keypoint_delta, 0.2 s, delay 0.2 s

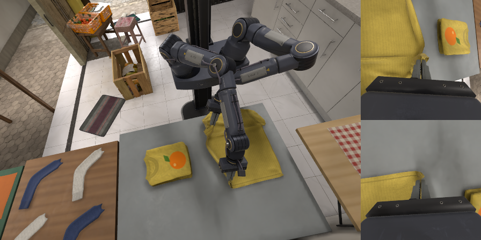R 115 848 181, -10 91 -40, -98 -17 -14, 3. L 61 794 450, -32 80 -50, -93 -37 0, 3. Base. Camera 911, -12 85 52, 99 14 0

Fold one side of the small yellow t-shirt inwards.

R526503504480498498489497500 L562513510480488502470488500
